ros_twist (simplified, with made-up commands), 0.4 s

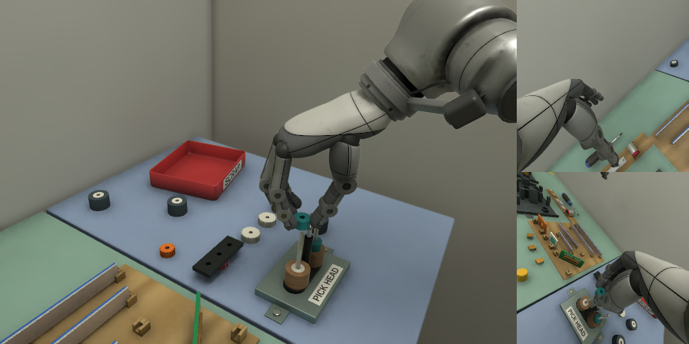R 504 -240 967, 2 1 -100, 80 60 2, 12, tips 16 37 134, 25 65 135, 6 65 135, -11 61 131. L 649 183 1101, 0 0 -100, -100 0 0, 104, tips 9 10 133, 25 -112 135, 6 -113 135, -11 -113 131. Base. Camera 302 77 1220, 58 -67 -48, -74 -67 5

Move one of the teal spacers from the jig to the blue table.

right_twist: {linear: {x: 0.086, y: -0.078, z: 0.051}, angular: {x: 0.00, y: -0.01, z: -0.13}}
right_gripper: {position: 0.000}
right_thumb: {thumb_x: 0.001, thumb_y: -0.003, thumb_z: 0.000}
right_index: {index_x: 0.000, index_y: 0.000, index_z: 0.000}
right_middle: {middle_x: 0.000, middle_y: 0.000, middle_z: 0.000}
right_ring: {ring_x: 0.000, ring_y: 0.000, ring_z: 0.000}
left_twist: {linear: {x: 0.000, y: 0.001, z: 0.000}, angular: {x: 0.00, y: 0.00, z: 0.00}}
left_gripper: {position: 0.104}
left_thumb: {thumb_x: 0.000, thumb_y: 0.000, thumb_z: 0.000}
left_index: {index_x: 0.000, index_y: 0.000, index_z: 0.000}
left_middle: {middle_x: 0.000, middle_y: 0.000, middle_z: 0.000}
left_ring: {ring_x: 0.000, ring_y: 0.000, ring_z: 0.000}
cmd_vel: {linear: {x: 0.000, y: 0.000}, angular: {z: 0.000}}
